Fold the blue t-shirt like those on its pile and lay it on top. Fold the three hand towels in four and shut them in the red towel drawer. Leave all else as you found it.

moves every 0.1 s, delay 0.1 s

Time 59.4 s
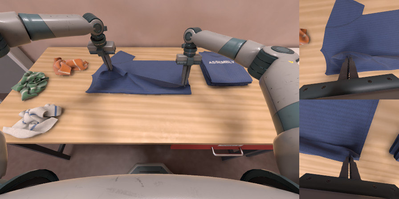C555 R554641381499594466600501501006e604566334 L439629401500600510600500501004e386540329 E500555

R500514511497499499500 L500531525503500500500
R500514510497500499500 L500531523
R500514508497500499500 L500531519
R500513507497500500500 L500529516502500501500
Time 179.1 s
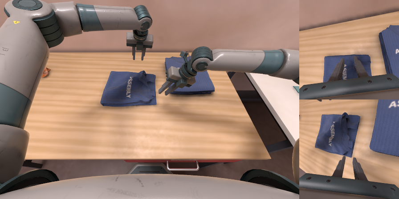C555 R518628353457589512590543507030e628559320 L481616410486594531599512506039e422538342 E500555

R513481500500501490500 L455487497498502493500
R512480500500501490500 L451489496498502493500
R512480500500502491500 L448490496498502493500e450501482
R512479500500502491500 L445492496498502493500e449503479
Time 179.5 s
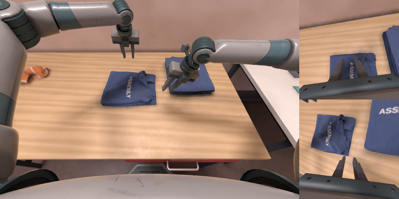C555 R523622353467593512594533506030e627553321 L467612409494595530600505503039e406537338 E500555

R512480500500501491500 L442493497498502493500e450504477
R511480501500501491500 L442494497498503492500e451506475
R510481501500501491500 L442495497498502493500
R508483501500501492500 L449497497499502494500
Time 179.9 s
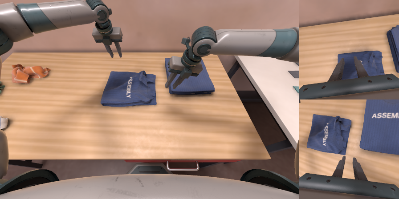C555 R527616354476596513597524505030e625546323 L449610408503596528600497501039e389538330 E500555

R506486500500501494500 L458498497499501496500
R504491500 L473498498
R503495500501500498500 L487498499
hold
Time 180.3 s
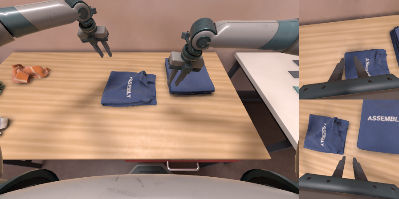C555 R529612354482598513598517504030e623541324 L436610408508596526600492499039e378540323 E500555

R501499499 L500499499500500500500
R500499499500500500500
hold
B500504500
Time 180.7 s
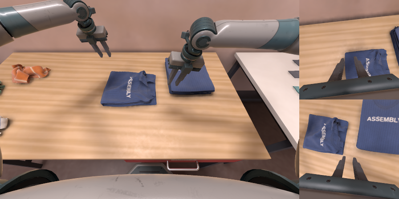C555 R529612354483598513599517504030e623541324 L435610408508596526600492499039e377540323 E500555

L500499499 B500515500
B500532500
B500546500
B500555500
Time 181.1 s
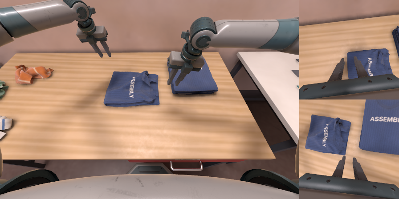C555 R528612355482597513598518504030e622541325 L434609408507596526600492499039e377540323 E500555

B500557500
B501552500
B501541499
B500525500
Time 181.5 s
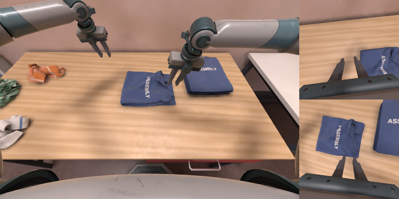C555 R530612355483598513599516504030e627541325 L436610408509596526600491499039e381540323 E500555

hold
hold
hold
hold
